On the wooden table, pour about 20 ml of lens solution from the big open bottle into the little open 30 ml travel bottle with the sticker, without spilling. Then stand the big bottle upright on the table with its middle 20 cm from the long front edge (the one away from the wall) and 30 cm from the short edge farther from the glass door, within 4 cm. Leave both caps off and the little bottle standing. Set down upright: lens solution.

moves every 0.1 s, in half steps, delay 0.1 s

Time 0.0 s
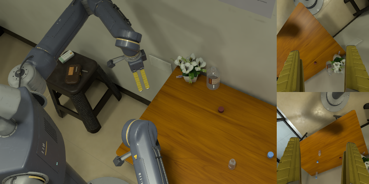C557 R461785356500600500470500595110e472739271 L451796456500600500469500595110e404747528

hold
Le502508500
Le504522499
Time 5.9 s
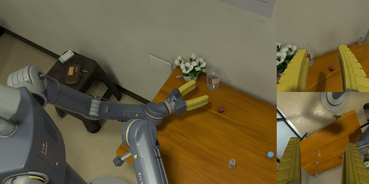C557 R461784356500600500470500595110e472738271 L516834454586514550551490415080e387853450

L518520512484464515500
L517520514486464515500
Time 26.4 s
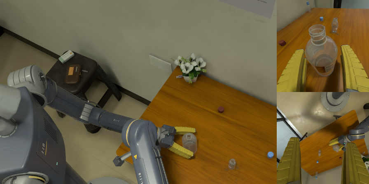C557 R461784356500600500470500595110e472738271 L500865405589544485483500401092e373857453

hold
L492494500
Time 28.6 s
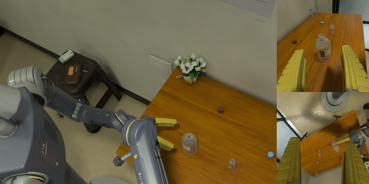C557 R461784356500600500470500595110e472738271 L480846408589544485483500401092e361858457

hold
hold
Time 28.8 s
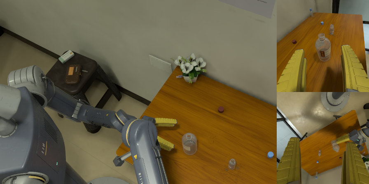C557 R461784356500600500470500595110e472738271 L480846408589544485483500401092e361858457

hold
hold
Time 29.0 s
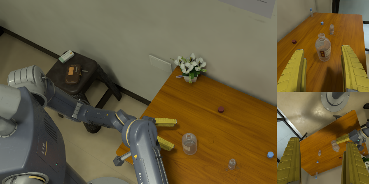C557 R461785356500600500470500595110e472738271 L480846408589544485483500401092e361858457

done
